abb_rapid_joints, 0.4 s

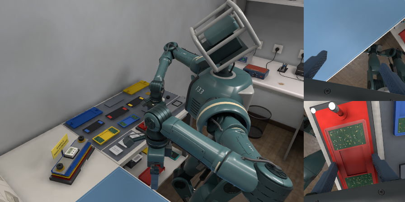R joints 96 57 -119 134 -105 70 23, 310 -208 37, 0 0 -100, 82 -57 0, 72. L joints 34 105 -12 130 -66 98 -144, 273 370 260, 0 0 -100, 0 -100 0, 110. Torso joints 418. Base. Camera 254 886 849, 6 -84 -54, -100 -8 2
T_ROB_R: MoveAbsJ [95.7,56.9,-119.0,133.5,-105.0,70.5,23.0], vmax, fine, tool0;
T_ROB_R: g_MoveTo 71.6;
T_ROB_L: MoveAbsJ [33.8,105.1,-12.1,130.2,-65.7,98.4,-143.9], vmax, fine, tool0;
T_ROB_L: g_MoveTo 110.0;
Set_torso [418.2];
Set_base [0.0,0.0,0.0];

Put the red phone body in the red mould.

T_ROB_R: MoveAbsJ [95.3,56.8,-119.3,133.2,-105.4,70.2,23.0], vmax, fine, tool0;
T_ROB_R: g_MoveTo 65.6;
T_ROB_L: MoveAbsJ [33.6,105.0,-12.0,130.2,-65.7,98.4,-143.8], vmax, fine, tool0;
